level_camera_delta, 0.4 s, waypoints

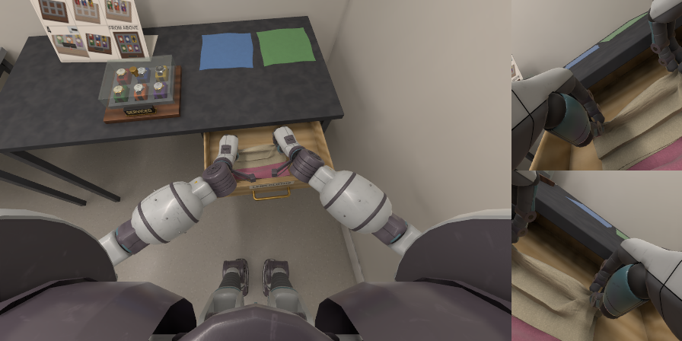R 94 745 454, -8 93 36, -22 -37 90, 0, tips 22 53 151, 29 71 154, 6 69 152. L -91 744 418, 0 93 36, 4 36 -93, 0, tips 22 -53 151, 30 -68 153, 6 -68 153. Base. Head 0 66. Camera 1522, 0 91 41, 100 0 0

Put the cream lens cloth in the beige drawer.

R498515513506500502500t502510497i500491497m500498499 L498516514506500500500t501488496i500509497m499502499 B500500500 E499500
